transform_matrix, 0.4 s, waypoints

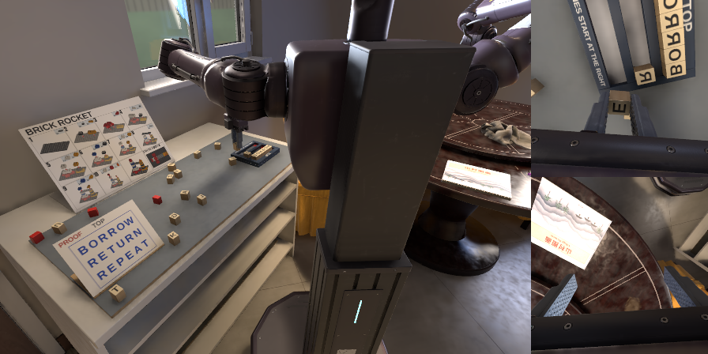R 399 -466 279, 0 0 -100, 0 100 0, 110. L 545 297 85, 0 1 -100, -82 -58 0, 25. Base. Camera -506 201 582, 84 -2 -53, -3 -100 -1
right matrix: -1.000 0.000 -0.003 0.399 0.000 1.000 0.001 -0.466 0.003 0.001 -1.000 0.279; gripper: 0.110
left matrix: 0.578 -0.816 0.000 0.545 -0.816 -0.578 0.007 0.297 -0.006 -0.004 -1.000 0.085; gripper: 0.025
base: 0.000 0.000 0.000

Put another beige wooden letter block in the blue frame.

right matrix: -1.000 0.000 -0.001 0.399 0.000 1.000 0.001 -0.467 0.001 0.001 -1.000 0.279
left matrix: 0.808 -0.589 0.002 0.554 -0.589 -0.808 0.002 0.240 0.000 -0.003 -1.000 0.079; gripper: 0.000
base: 0.000 0.000 0.001
